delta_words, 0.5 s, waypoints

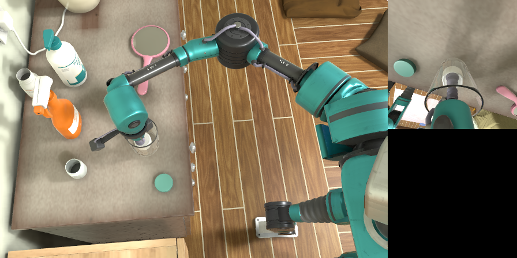R -135 842 296, 0 100 0, -70 0 72, 0. Camera 1710, 0 93 36, 100 0 0

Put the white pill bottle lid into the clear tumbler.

R right 1 down 17 tipaway 0
